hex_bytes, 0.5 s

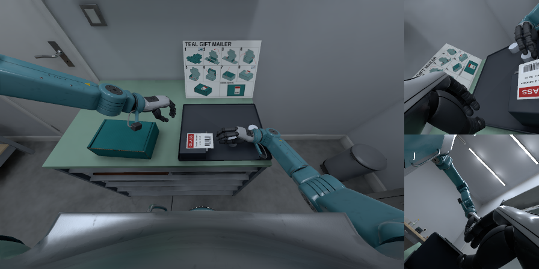R 80 495 305, -90 43 0, -43 -90 0, 24, tips 15 28 125, 21 66 125, 4 66 125. L -137 425 372, 15 98 14, -71 21 -68, 14, tips 15 -32 125, 21 -61 125, 4 -62 125. Base. Head 0 56. Camera 582, 0 83 56, 100 0 0

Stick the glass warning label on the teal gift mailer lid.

7FE876929800800800C06800800800800800800800800800800800800800800800D95800800800800800800800800800800800800800800
